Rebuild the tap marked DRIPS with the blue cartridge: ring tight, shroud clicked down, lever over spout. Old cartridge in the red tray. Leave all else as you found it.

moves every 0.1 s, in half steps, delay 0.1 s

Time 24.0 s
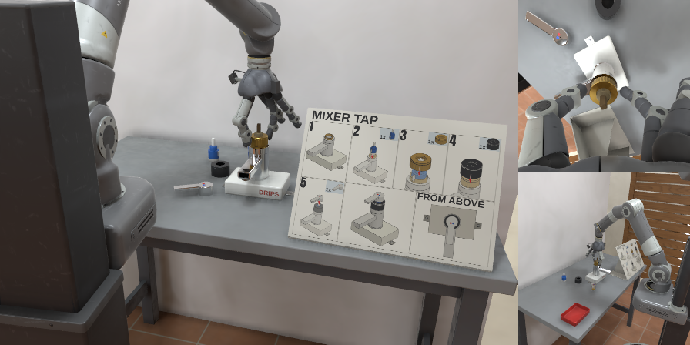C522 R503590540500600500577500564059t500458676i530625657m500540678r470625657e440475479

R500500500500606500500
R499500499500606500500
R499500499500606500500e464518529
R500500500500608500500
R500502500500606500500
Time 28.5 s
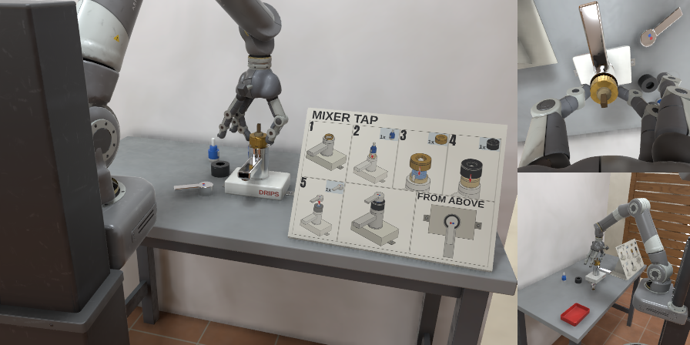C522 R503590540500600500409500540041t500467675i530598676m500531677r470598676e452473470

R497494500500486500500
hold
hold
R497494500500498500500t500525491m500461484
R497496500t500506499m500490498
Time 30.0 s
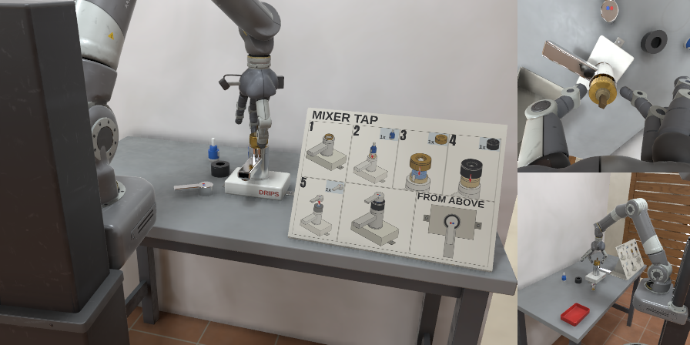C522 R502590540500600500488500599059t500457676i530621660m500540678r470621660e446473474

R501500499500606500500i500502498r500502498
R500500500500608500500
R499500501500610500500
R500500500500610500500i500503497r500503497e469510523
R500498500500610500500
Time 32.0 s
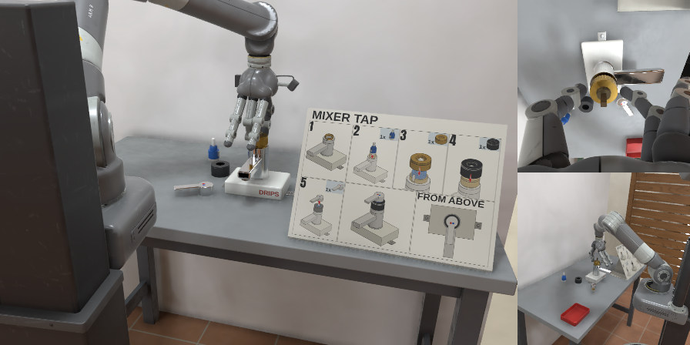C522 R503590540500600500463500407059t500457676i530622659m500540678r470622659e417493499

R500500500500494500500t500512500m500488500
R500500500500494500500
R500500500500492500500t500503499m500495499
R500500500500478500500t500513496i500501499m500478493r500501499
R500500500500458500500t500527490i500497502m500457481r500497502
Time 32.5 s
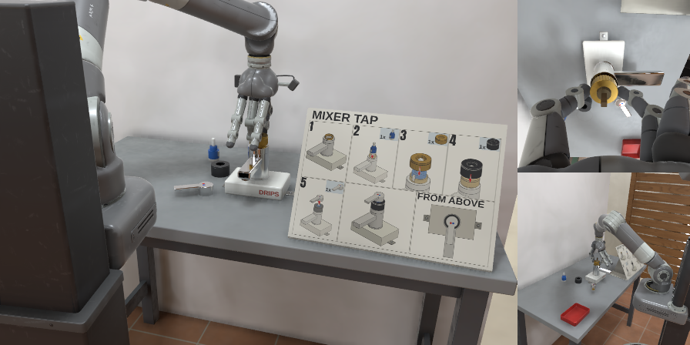C522 R502590540500600500469500405046t500464676i530621660m500533678r470621660e417493499

R501498501500428500500t500536485i500494505m500446471r500494505
R501494501500402500500i500493506r500493506
R503494500500390500500t500537485i500495504m500445471r500495504
R503494500501388499500t500536485i500495503r500495503
R501494501501388499500i500496503r500496503
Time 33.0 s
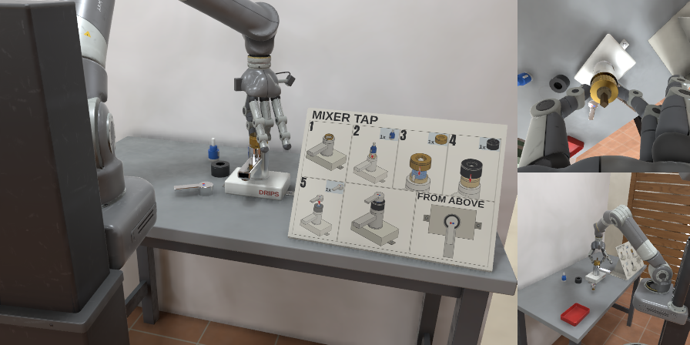C522 R502590540500600499548499412041t500467675i530612667m500531677r470612668e424485492

R501494501501388501500i500496502m500445470r500496502
R503494503501388501500i500495503r500495503e532478473
R501494504501388501500i500497502r500497502
R500494503501388499500i500495503r500495503
R500494503501388501500
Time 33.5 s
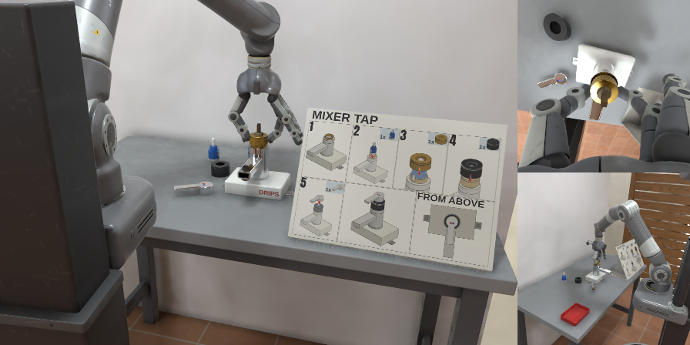C522 R503590539500600499600500500041t500467675i530606671m500531677r470606671e434478484

R499494504501388501500i500498501r500498501
R499494504501388501500i500499500r500499500
R499494504500390500500i500499500r500499500
R497494503500394500500i500498501r500498501
R496494504500394503500i500496502r500496502
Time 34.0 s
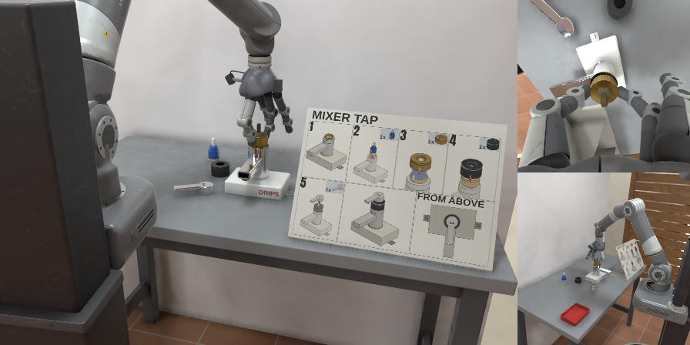C522 R503590539501600500549500587041t500467675i530602673m500531677r470602673e442474477

R497494503500392503500
R496494501500392500500
R496494501500394500500
R496494501499394501500i500498501r500498501
R494494500499394501500e513498490
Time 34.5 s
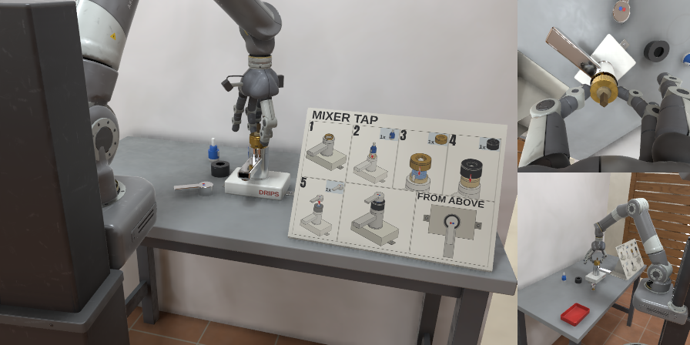C522 R503590540500600500451500587041t500467675i530598675m500531677r470599675e448473472

R494494500500394500500
R496494499500394500500
R496494499500418500500
R497494497500462500500
R497494497500490500500
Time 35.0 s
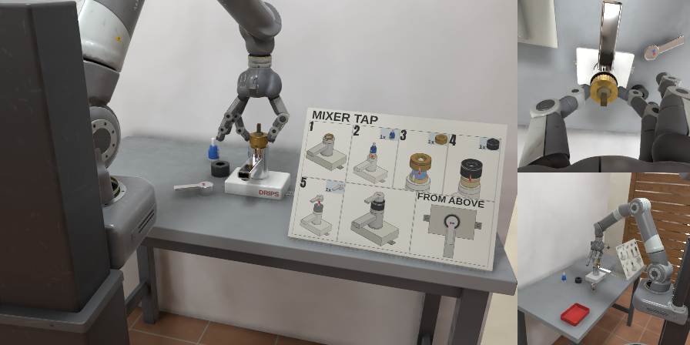C522 R503590540500600501402500519041t500467675i530597676m500531677r470597676e453472469

hold
hold
R497496497499500499500t500519494m500470489
R497496497499498499500t500499500m500499500
R497498497499502501500t500498500m500501500
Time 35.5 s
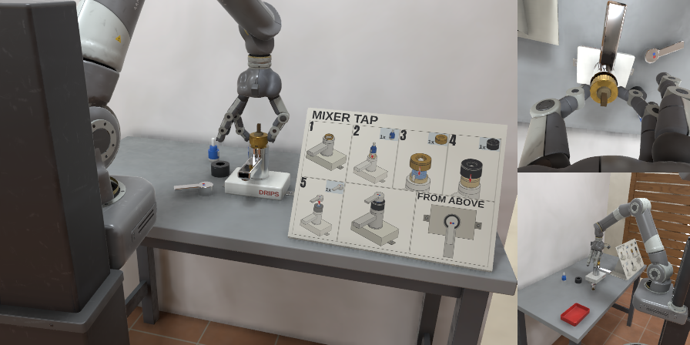C522 R503590540500600500401500516042t500466675i530597676m500531677r470597676e453472469

R499500499499514501500t500498500m500503500
R499500499500550500500t500498500m500503500
R499500499500586500500t500495500i500508496m500506500r500508496
R499500499500602500500t500493500i500516490r500516490
R500502500500606500500i500516490r500516490
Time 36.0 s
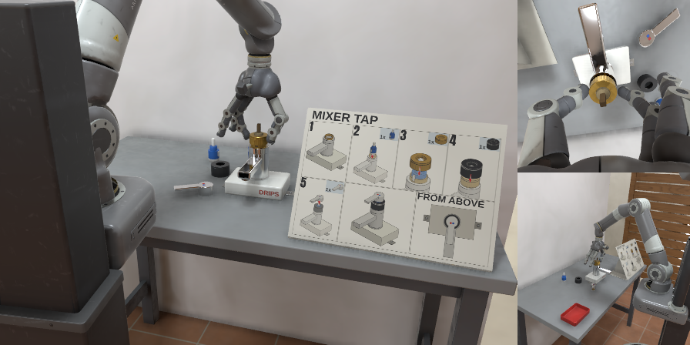C522 R503589540500600500418500558052t500461675i530601674m500537678r470601674e451473470

R500500500500606500500t500497500i500515490r500515490
R500500500500606500500i500514490r500514490
R500500500500604500500t500500501i500510492r500510492
R500500500500604500500i500507494r500506494e473506519
R500498500500606500500r500503497
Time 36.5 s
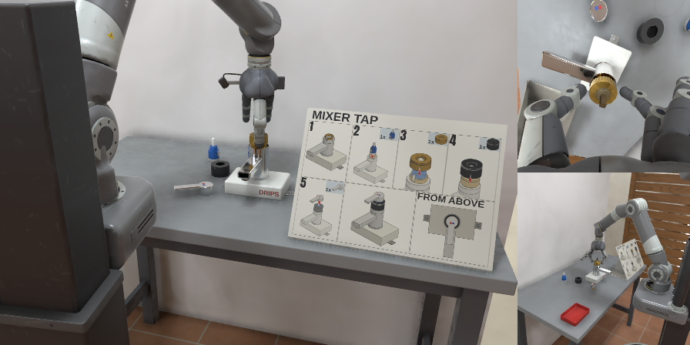C522 R503590540500600500506500600059t500457675i530622659m500539678r470622659e446473474

R500498500500608500500
R501500499500608500500r500502499
R499502499500608500500
R499500499500610500500
R500500500500610500500
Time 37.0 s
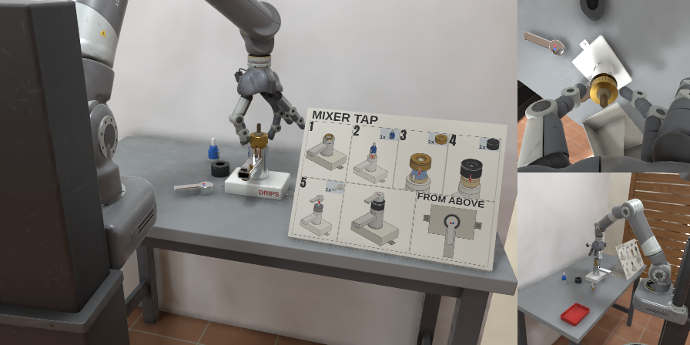C522 R503590540500600500589500546059t500457676i530625657m500539678r470625656e439475479

R500500500500610500500
R499500501500610500500e465520530
R500500500500614500500
R500500500500614500500
R500500500500614500500
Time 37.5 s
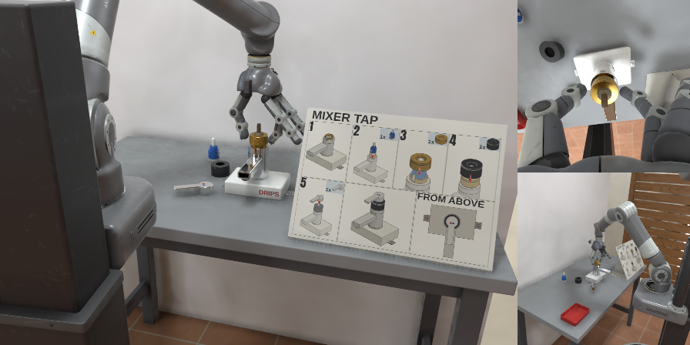C522 R503590540500600500582500443059t500457676i530625657m500539678r470625657e430480486

R500500500500616500500
R500500500500616500500
R500500500500614500500
R500500500500608500500e461548543
R500500500500570500500
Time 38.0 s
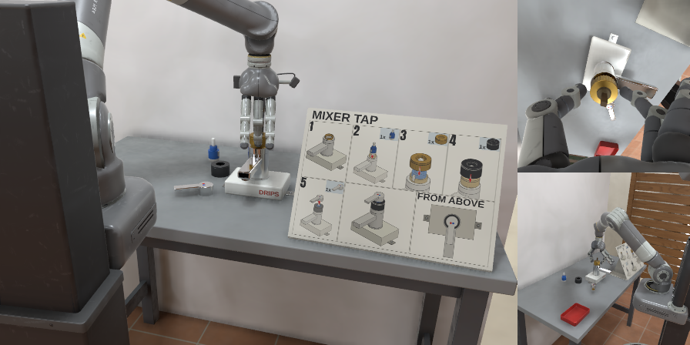C522 R503589540500600500487500401059t500457676i530625657m500539678r470625657e420488495

R499502501500526500500
hold
R501500499
Rt500504500m500497500
R500500500500496500500t500512500m500489500
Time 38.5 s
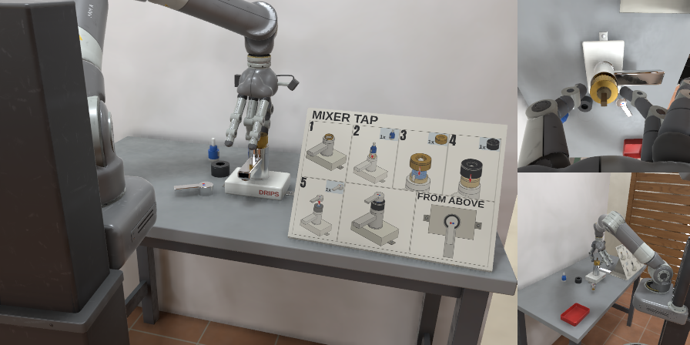C522 R503590540500600500465500406059t500457676i530625657m500539678r470625657e416493499

R500500500500494500500t500512500
R500500500500494500500t500508498i500499501m500489498r500499501
R500500500500492500500t500518494i500496504m500471490r500496504
R500500500500480500500t500531487i500492506m500452477r500492506
R500498500500462500500t500535485i500492507m500447472r500491507
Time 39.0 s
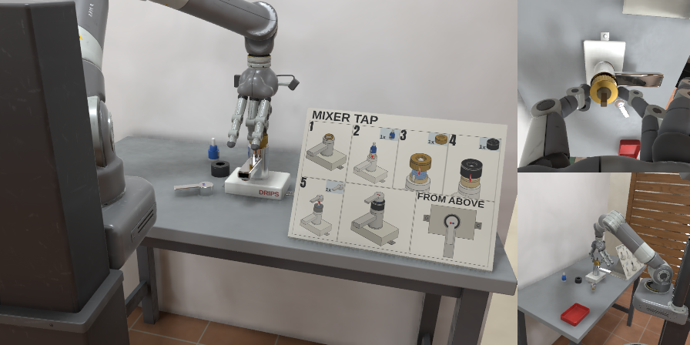C522 R503590540500600500472500404043t500466675i530623659m500532677r470623659e417492499

R500496500500432500500t500537484i500492506m500445471r500492506
R500494500500406500500i500492506r500492506
R500492500500394500500i500492506r500492505
R500494500500390500500i500496502r500492505
R501494501500390500500r500492505
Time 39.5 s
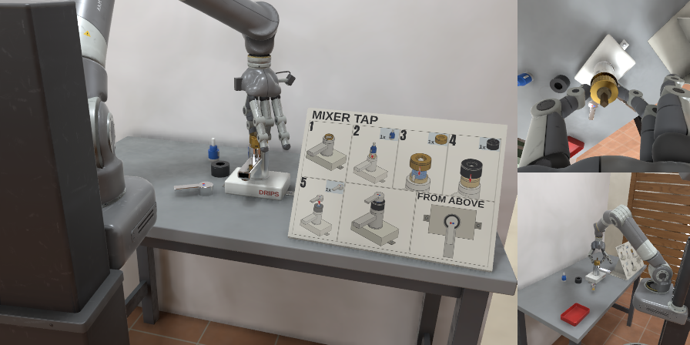C522 R502590540500600499548499412041t500467675i530608671m500532677r470609668e424485492

R501494501501390501500m500445470r500492505
R501494501501390501500i500503498r500492505
R501494501503390500500r500493504
R500494503503392500500
R500494503500392500500
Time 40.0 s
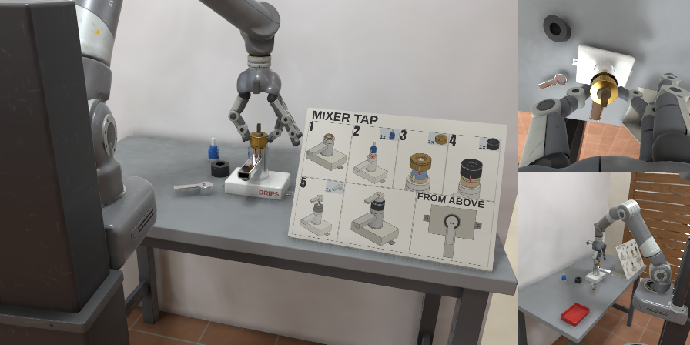C522 R503590539500600500600500499041t500467675i530604673m500532677r470599675e434477483

R500494503500390500500
R500494503501390501500
R499494501501392501500e522494483
R497494503500392500500
R497494503500392500500
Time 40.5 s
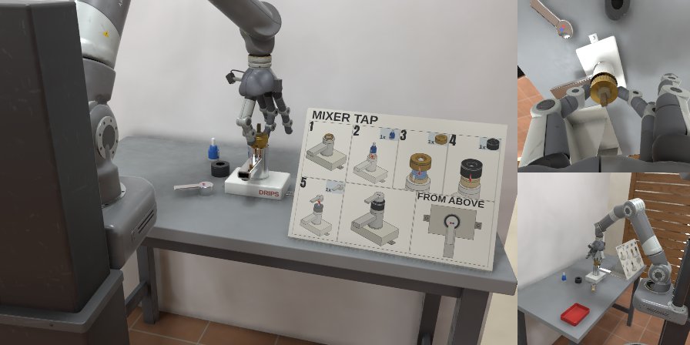C522 R503590540500600500551500586041t500467675i530605673m500531677r470598676e441474477

R497494503499394501500
R497494503499396501500
R496494501500396500500
R497494500500396500500
R497494500500396500500
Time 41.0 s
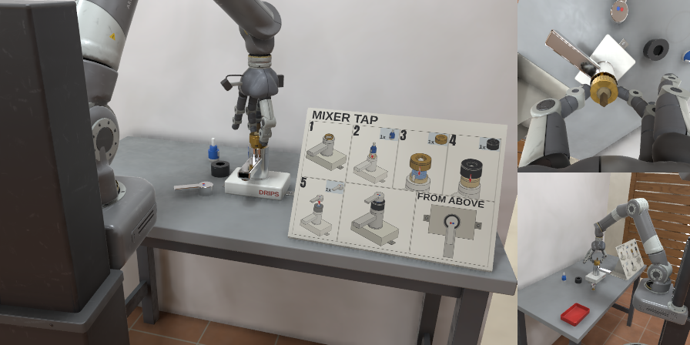C522 R503589540501600500454500589041t500467675i530605672m500531677r470598676e448473472

R497502500499396501500
R500502500499396501500
R500500500500420500500
R500500500500462500500
hold
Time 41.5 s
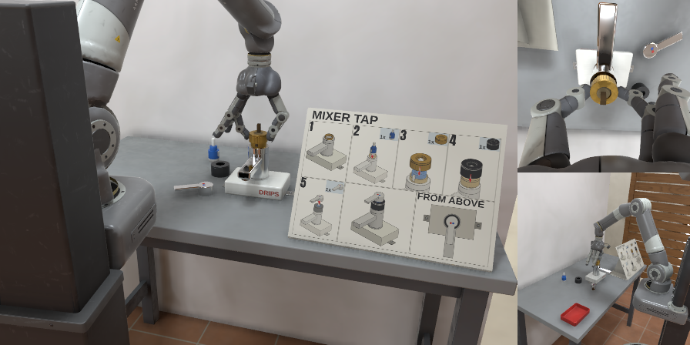C522 R503589540500600500403500523041t500467675i530605672m500531677r470598676e453472469

hold
hold
R499480499
R499456499
R500434500
R504428504
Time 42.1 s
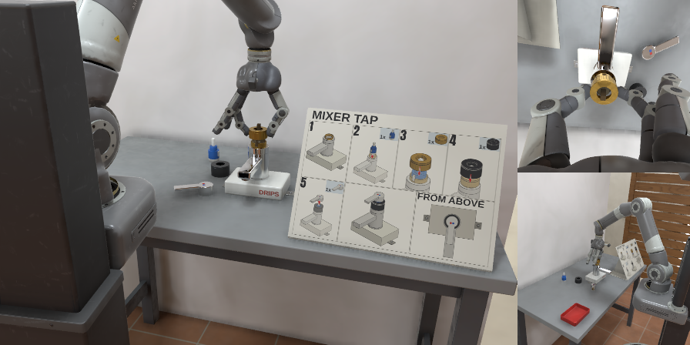C522 R503584540500600500403500522041t500467675i530605672m500531677r470598676e452471467

R521448521
R540484539500502500500
R552534553
R554570556500502500500
R553588555500504500500e543564573
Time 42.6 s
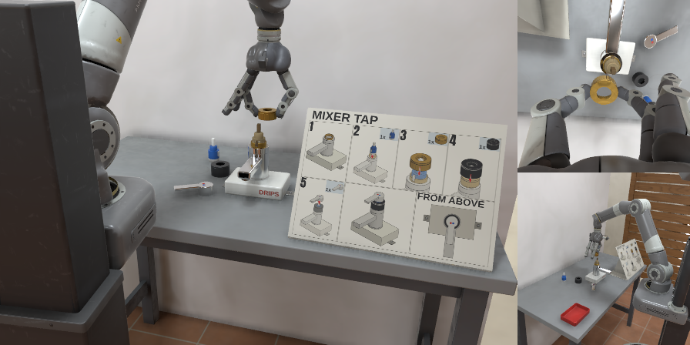C522 R510576547500600500403500523041t500467675i530605672m500531677r470598676e456475471

R554590553
R553590555501502499500
R553590552
R550594549501502499500
R542596543
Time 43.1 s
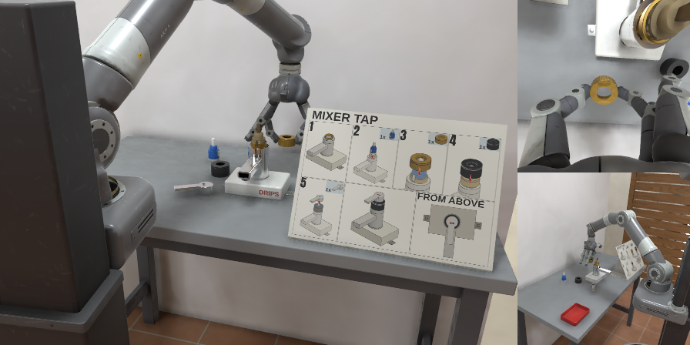C522 R525600562499600499403500526041t500467675i530605672m500531677r470598676e469495490

R524590527
R510576510
R503554503
R500534500
R500516500
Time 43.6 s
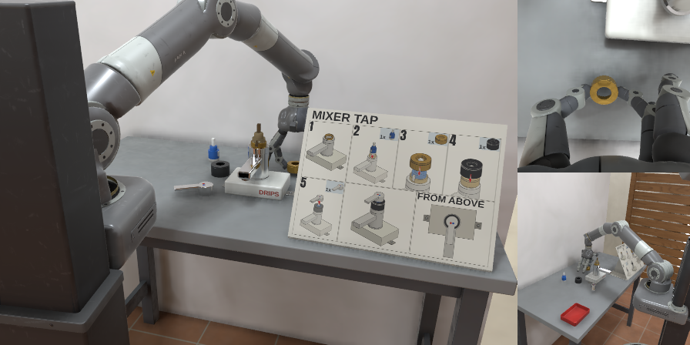C522 R531622568500600499404500526041t500467675i530605672m500531677r470598676e476512498

hold
hold
Rt500528490i500502499m500456481
Rt500510498i500501499m500484496
Rt500499500i500501500m500501500
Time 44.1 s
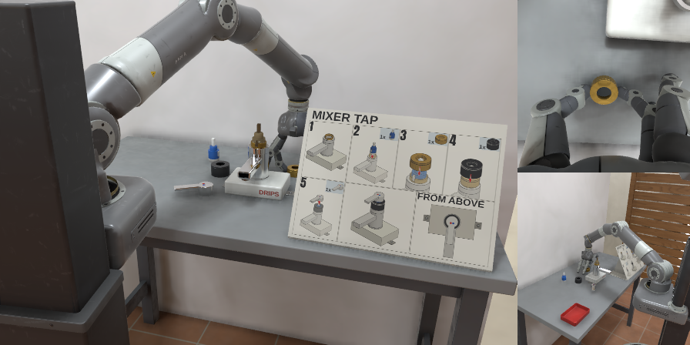C522 R531624568500600500403500526042t500467675i530605672m500532677r470598676e476513498

Rt500498500m500502500
Rt500497500i500499501m500502500
Rt500496500i500499501m500503500
Rt500494500i500509494m500504500r500513492
Ri500512491m500504500r500516490
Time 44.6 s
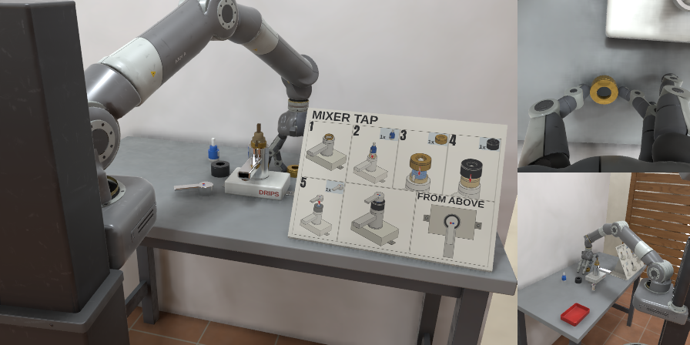C522 R531624568500600500403500526050t500463675i530605672m500536678r470598676e476513498

Ri500510493r500516490
Ri500511491r500516489
Ri500510492r500512491
R500498500i500506495r500509493
R500494500i500505496
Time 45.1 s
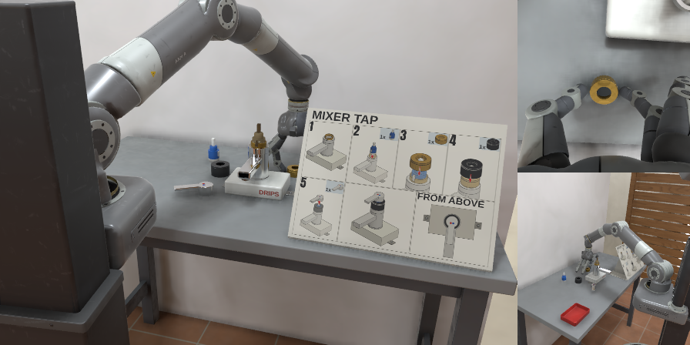C522 R531624568500600500403500526057t500459675i530620661m500539678r470622660e476513498

R500478500i500504496r500503497
R500462500
R499442499i500503497r500501499
R494428494i500504496
R477416478i500503497
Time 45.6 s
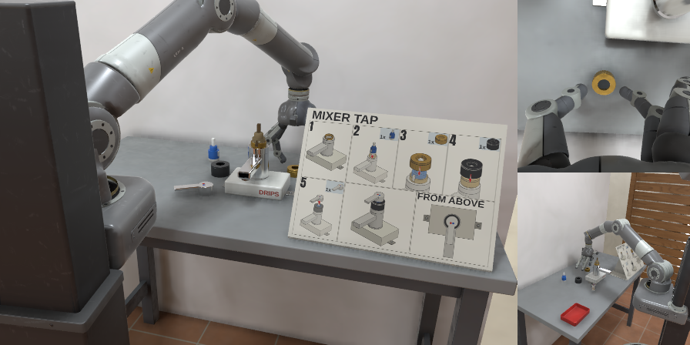C522 R531614568500600500403500526057t500459675i530621660m500539678r470625657e475509496

R457410455i500505496
R441412440i500503497
R433422431i500504496
R430426431499502501500i500501499
R430426431e437426433
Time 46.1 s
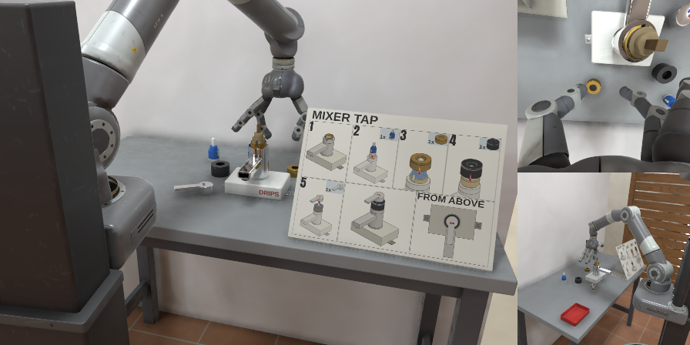C522 R517591554501600501404500526057t500459675i530624657m500539678r470625657e464486483

R433430431
R438444437
R463484461
R486520486
R499528501
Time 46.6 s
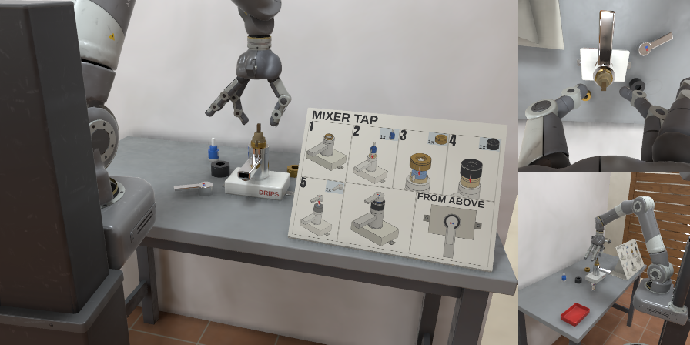C522 R503579539501600501404500527057t500459675i530625657m500539678r470625657e450470466

R499514501
R499502499
hold
hold
hold
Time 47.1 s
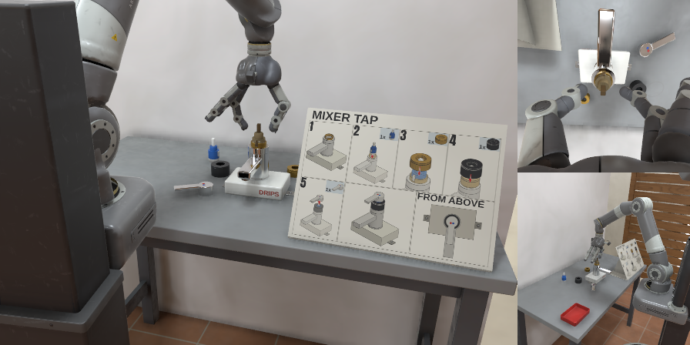C522 R503582540500600500404500527057t500459675i530625657m500539678r470625657e451471467

Rt500503500m500496500
Rt500504500m500495500
hold
Rt500504500m500495500
Rt500504500m500495500
Rt500504500m500495500
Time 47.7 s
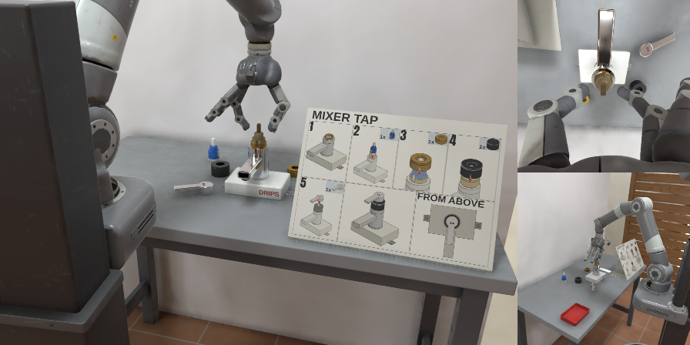C522 R503582540500600500404500527049t500462675i530625657m500534678r470625657e451471467

Rt500504500m500495500
Rt500504500m500495500
Rt500504500m500495500
Rt500504500m500495500
Rt500504500m500496500
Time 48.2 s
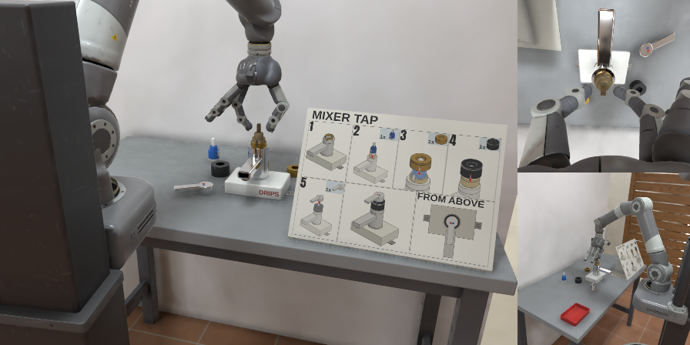C522 R503582540500600500404500527036t500468675i530625657m500527678r470625657e451471467

Rm500496500
Rt500504500m500496500
Rm500496500
Rt500503500m500496500
Rt500503500m500496500
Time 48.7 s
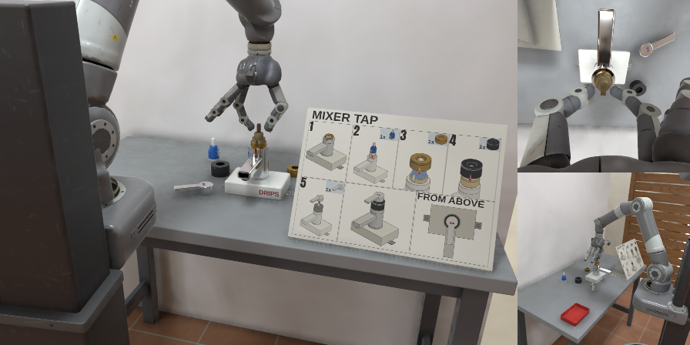C522 R503582540500600500404500527025t500473675i530625657m500521678r470625657e451471467

Rt500503500m500496500
Rt500503501m500496500
Rt500503501m500495500
Rt500504500m500495500
Rt500505500m500495500
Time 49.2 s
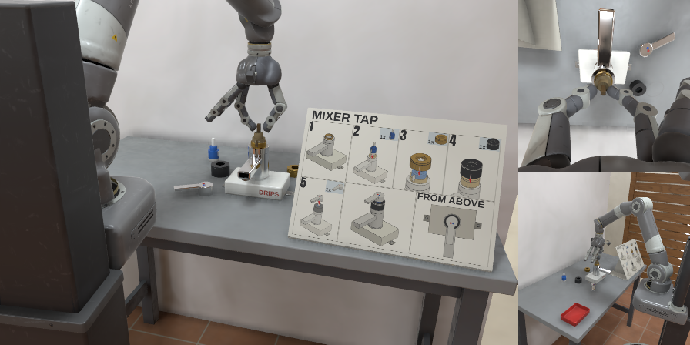C522 R503582540500600500404500527016t500476676i530625657m500515678r470625657e451471467

Rt500505500m500495500
Rt500505500m500501500
Rt500505500m500501500
Rt500505500
Rt500505498i500499501m500488496r500499501
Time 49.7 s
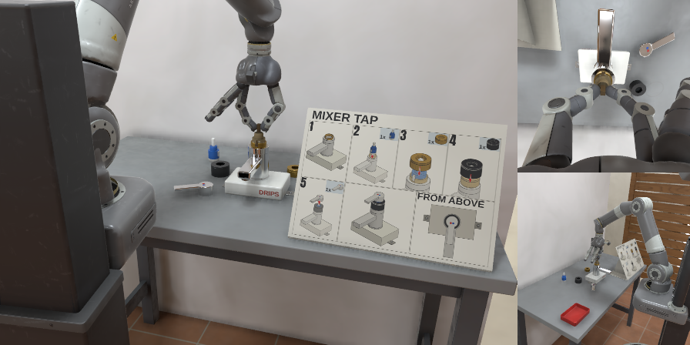C522 R503582540500600500404500527008t500482676i530625657m500513678r470625657e451471467

Rt500518491i500495504m500467482r500495504
Rt500530482i500493506m500451466r500493506
R501496501t500534479i500493506m500449461r500493506
R501480501i500492506r500492506
R500458500i500492506r500492506
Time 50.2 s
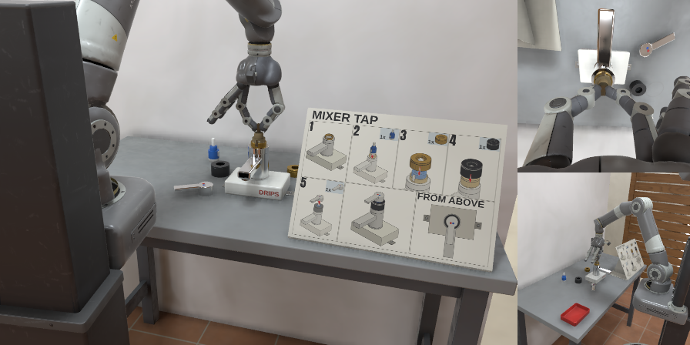C522 R503582540500600500404500527002t500485675i530618663m500510677r470618663e451471467

R499438499i500492506r500492506
R489434497501498499500i500492505m500449462r500492505
R450450499500492500500i500492505r500492505
R407484495499484501500
R387514496499482499500t500532481i500493504r500493504
